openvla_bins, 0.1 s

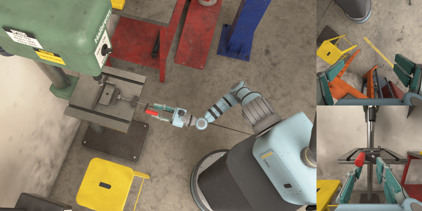R -11 27 1272, -96 -27 12, 29 -89 35, 37. L 113 621 766, 0 37 93, 47 82 -33, 120. Camera 2156, 0 -37 -93

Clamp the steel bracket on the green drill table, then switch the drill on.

131 113 123 128 128 128 81 128 128 128 128 128 128 255
